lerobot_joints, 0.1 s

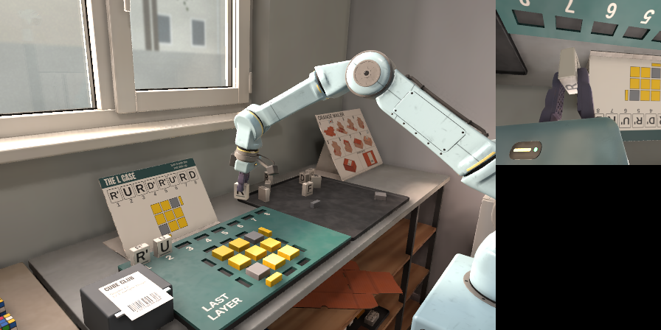R joints -5 48 9 73 -23 58 -21, 704 122 118, 16 5 -98, -35 94 -1, 18. Torso joints 429. Camera 40 817 445, 65 -71 -26, -73 -68 1
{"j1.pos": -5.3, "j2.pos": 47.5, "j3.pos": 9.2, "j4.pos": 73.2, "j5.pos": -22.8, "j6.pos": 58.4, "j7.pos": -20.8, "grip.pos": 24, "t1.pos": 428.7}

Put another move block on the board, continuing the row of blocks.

{"j1.pos": -6.7, "j2.pos": 49.2, "j3.pos": 13.8, "j4.pos": 70.5, "j5.pos": -25.3, "j6.pos": 60.9, "j7.pos": -32.1, "grip.pos": 0, "t1.pos": 428.6}
